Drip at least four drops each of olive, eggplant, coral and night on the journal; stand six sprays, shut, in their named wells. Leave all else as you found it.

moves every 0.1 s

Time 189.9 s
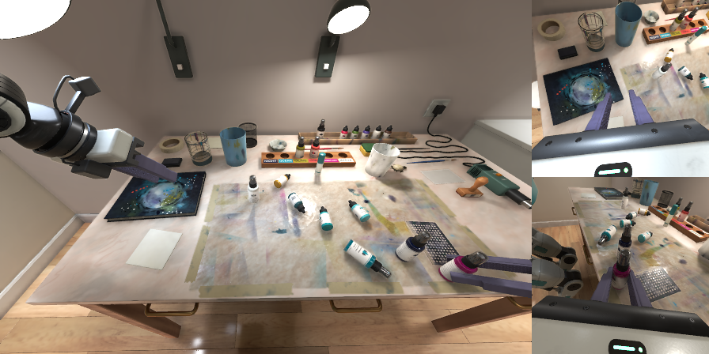C542 R606609294426554539547500588033e629562199 L438576334523585548597482485041e370548256 E498542

hold
R500492500
R499483500
R495470500499499499500
R490459501498498498500e503492501
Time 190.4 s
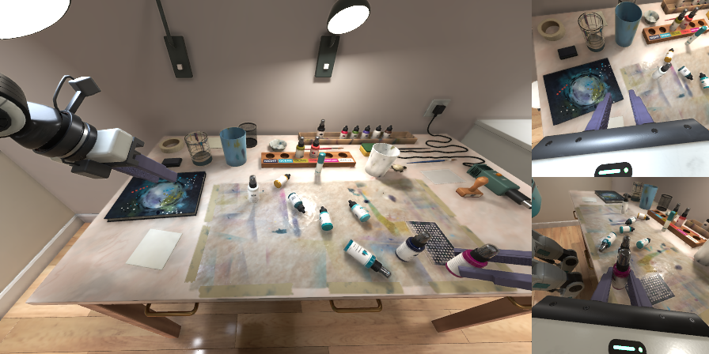C542 R604599294426556538546500589033e629560198 L438576334523585548597482485041e370548256 E498542

R481455503497496497500e505491506
R474455504497495497500e507490511
R470458505497495496500e509488516
R467463506497495496500e509490518
R462475509499495497500e508492518
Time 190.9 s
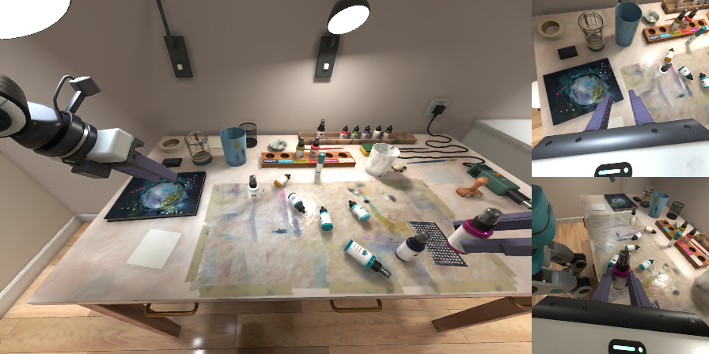C542 R589577297429564528538502592033e633554204 L438576334523585548597482485041e370548256 E498542

R457489513502496498500e507492518
R452500516504497498500e506493518
R450505517505497498500
R449507517505497499500
R449508518505497499500
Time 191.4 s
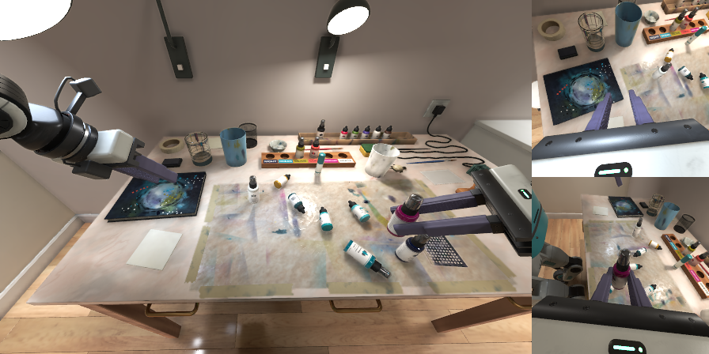C542 R562579305429565527532494595033e637549216 L438577334522585548597482485041e370548256 E498542

R449508518506497498500
R449508518506497498500
R449508518505497498500
R449508518505497498500
R449508519505498499500
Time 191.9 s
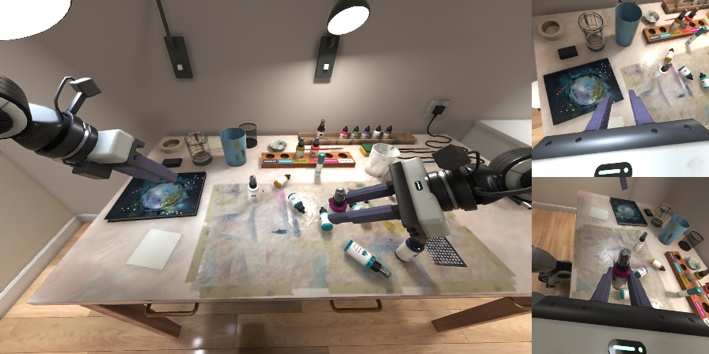C542 R533583315431566529525484595033e637538242 L438577334522585548597483485041e370548256 E498542

R449508519506498499500e482480558
R449508518506497498500e476480559
R449508519506498498500e470483558
R449509519506499499500e465488555
R449510519507499500500
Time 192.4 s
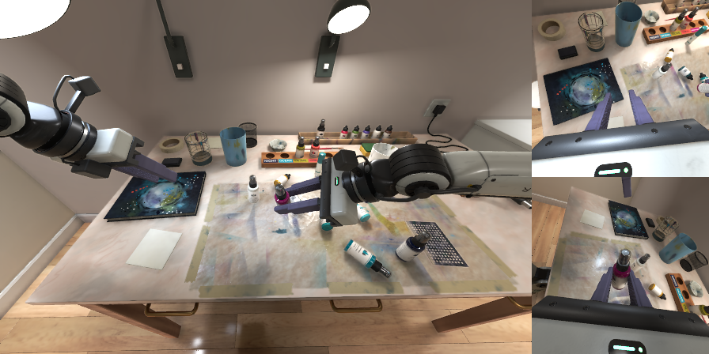C542 R505588324432565533521474594033e622528274 L438576334522585548597483485041e370548256 E498542

R449509519507499500500
R449509519507499500500
R449510520507500500500e454515538
R450510520507500500500
R450510520507500499500
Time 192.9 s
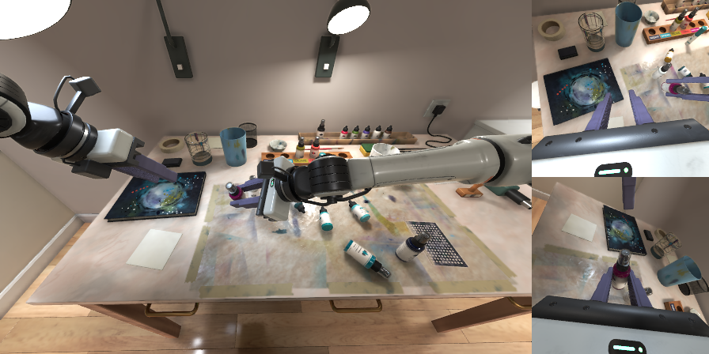C542 R476593334431561539519463591033e598534296 L438576334522585548597483485041e370548256 E498542

R450510520507500499500
R449510521508500499500e450517519
R450510521508500500500e449515514 Le500502500
R452510519507500500500
R456509518506500499500
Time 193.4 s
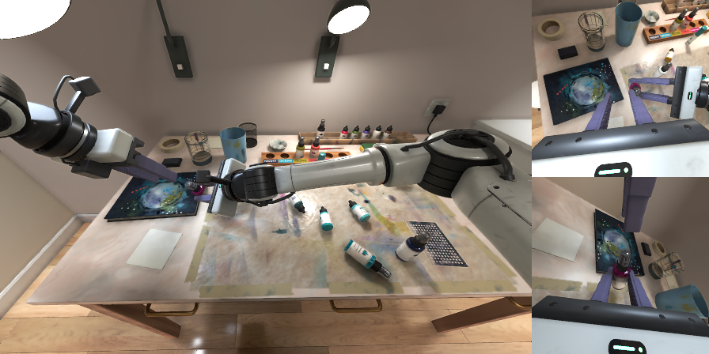C542 R449598343431557545517452586033e570543306 L438576334522585548597483485041e370548256 E498542

R467507514505500499500
R480504510504500500500
R492502506
hold
hold
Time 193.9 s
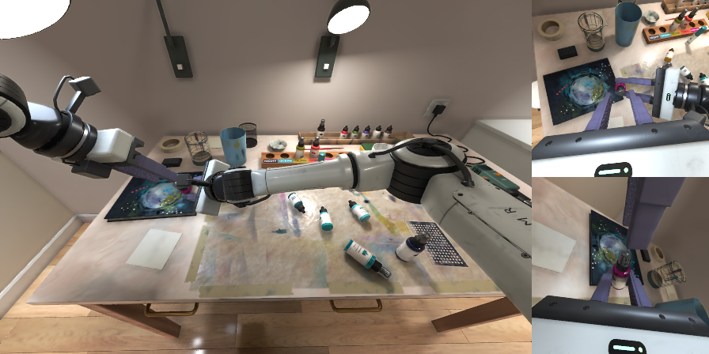C542 R441600346432555548517448584033e560546306 L438576334523585548597482485041e370548256 E498542

hold
hold
R500500501
hold
L502506503
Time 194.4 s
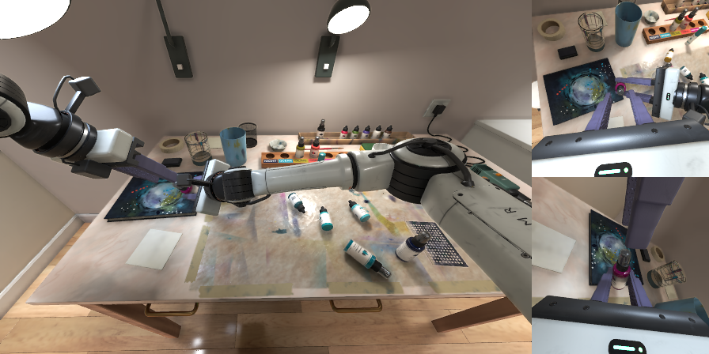C542 R441600347432555548517448584033e560546306 L438577334523585548597482485041e370548256 E498542

L504514507
L506523511
L508531514
L506527513
L504516508
